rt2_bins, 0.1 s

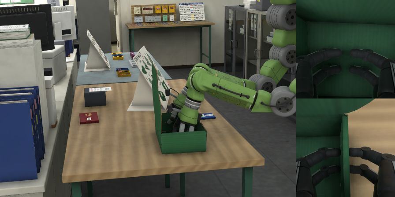R 596 -90 25, 53 0 -85, 0 -100 0, 10, tips 19 -14 128, 18 12 127, -18 12 127, -18 -17 127. L 576 66 8, 34 0 -94, 2 -100 1, 13, tips 19 15 131, 18 -14 130, -18 -15 130, -18 15 131. Base. Camera 790 1611 605, -6 -96 -26, -100 7 -4

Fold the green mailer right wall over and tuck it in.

0 128 128 127 128 128 128 255 128 129 128 128 127 128 128 128 128 128 129 128 128 128 128 128 128 128 228 128 128 128 128 128 128 128 128 128 128 128 128 128 128 128
